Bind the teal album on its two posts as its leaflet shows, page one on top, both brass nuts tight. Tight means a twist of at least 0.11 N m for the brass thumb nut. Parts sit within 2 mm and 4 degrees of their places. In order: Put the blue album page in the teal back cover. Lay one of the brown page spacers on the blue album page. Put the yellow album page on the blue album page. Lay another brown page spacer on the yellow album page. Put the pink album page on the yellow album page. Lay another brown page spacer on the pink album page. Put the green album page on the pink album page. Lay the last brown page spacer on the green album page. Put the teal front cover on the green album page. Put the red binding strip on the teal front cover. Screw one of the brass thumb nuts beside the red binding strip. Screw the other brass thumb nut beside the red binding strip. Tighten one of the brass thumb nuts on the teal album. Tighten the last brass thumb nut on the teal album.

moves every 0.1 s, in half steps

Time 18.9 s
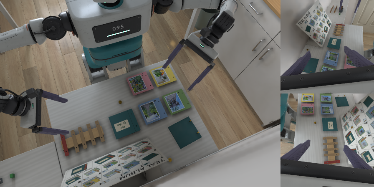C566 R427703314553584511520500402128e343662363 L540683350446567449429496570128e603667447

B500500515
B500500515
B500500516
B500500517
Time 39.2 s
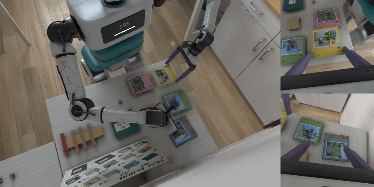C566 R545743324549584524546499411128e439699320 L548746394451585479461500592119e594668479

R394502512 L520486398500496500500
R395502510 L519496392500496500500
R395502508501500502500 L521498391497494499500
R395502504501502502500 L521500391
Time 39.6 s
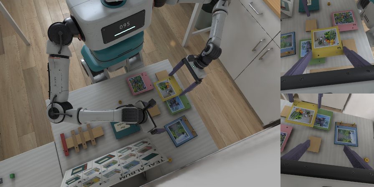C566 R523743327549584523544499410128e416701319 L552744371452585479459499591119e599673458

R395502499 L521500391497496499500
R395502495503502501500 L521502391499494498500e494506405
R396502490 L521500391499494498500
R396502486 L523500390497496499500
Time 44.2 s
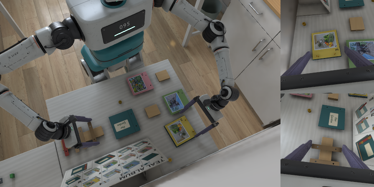C566 R448747311550584521539500408115e358666340 L565747322454585475452500588128e587680412

R577468528500498500500 L457456553501502502500
R593484534 L443480574501504502500e536482569
R600494536499498498500 L436494584501506502500
R602498535499496498500 L432498586
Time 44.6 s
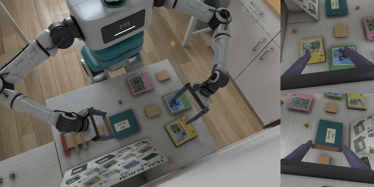C566 R466744317550584522540500408115e365678335 L554743335453585475454501589128e595676426

R603500532 L432502586501504502500
R604500530500498500500e580564459 L434502585501506502500
R604500525500498500500 L434502585
R606500518499498498500 L433502583501504502500
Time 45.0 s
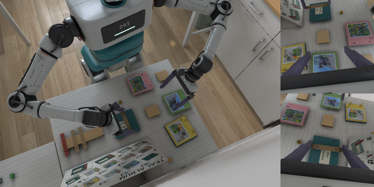C566 R491744324549584524542501409115e383693326 L538743356453585477457501590128e598675439

R606500514499498498500 L431502584501506502500
R606500509 L432500586e504494540
R606500505498498501500 L434502585503504501500e504492535
R607498500 L435504582502504499500
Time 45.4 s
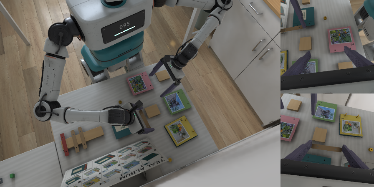C566 R515744326548584524544501410115e406701320 L523744375452585478459501591128e599674449

R606498494499498498500 L441512575500504500500
R605500490499498498500 L449522565501504502500
R606500488499498498500 L467526540
R607500485 L484524520
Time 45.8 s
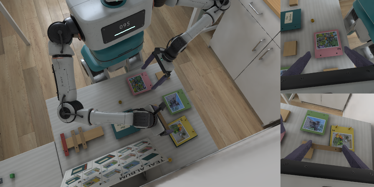C566 R538744324548584526546501411115e430701319 L514748386451585479461500592128e599677453

R607500485 L494514507
R604500484497498499500
R598502484
R586504487
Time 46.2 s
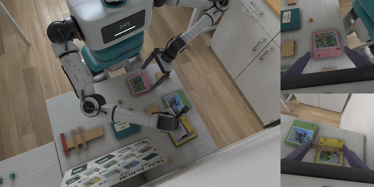C566 R558744321547584526548501412115e454695324 L513749387451585479461500592128e599678453

R557510491
R529514492
R512510493499500498500
hold
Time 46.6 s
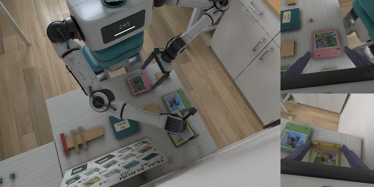C566 R566746320548584526548500412115e464691328 L513749387451585479461500592128e599678453

hold
hold
hold
hold
R508504503 L500506500
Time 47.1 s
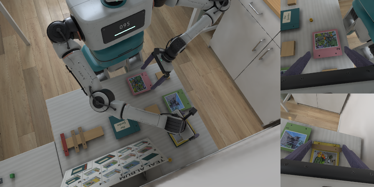C566 R567746320548584526547500412115e464691328 L514749387451585479461500592128e599678453

R514506507 L501512497
R517506510 L501518497
R517506508 L500518500
R510508504 L498516501
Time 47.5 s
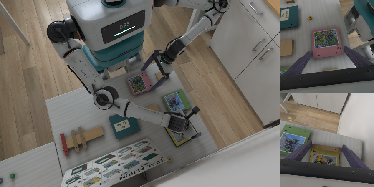C566 R570748322548584526547500412115e467691330 L514753386451585479461500592128e598679452

R503508503 L500512500
R500510500
R500512500
R500516500 L500500500
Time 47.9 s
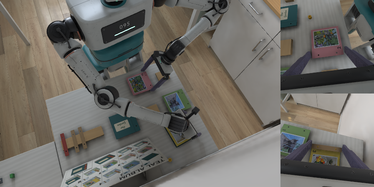C566 R570750322548584526547500412115e468691331 L514754386451585479461500592128e598680452

R500518500
R500512500
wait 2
R498502501
hold
